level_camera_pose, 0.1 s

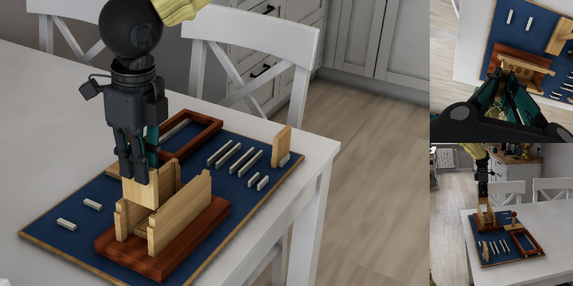R -110 513 760, 0 100 0, 52 0 85, 11. Camera 1448, 1 52 85, 100 -2 0
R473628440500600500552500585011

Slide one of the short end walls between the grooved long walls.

R472629440499600500552500585000
